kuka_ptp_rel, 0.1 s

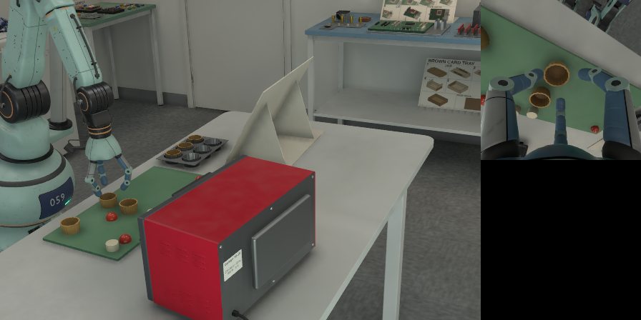R joints 13 6 136 7 27 -102, 289 -67 814, 0 1 -100, 11 99 1, 63, tips 0 -39 146, 34 20 146, -34 19 146. Torso joints 162. Base. Camera 1295 -1247 1520, -42 82 -40, 90 43 -5

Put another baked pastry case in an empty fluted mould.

PTP_REL {A1 0.42, A2 0.28, A3 -0.08, A4 0.23, A5 -0.17, A6 -0.63}
GRIP(62.9)
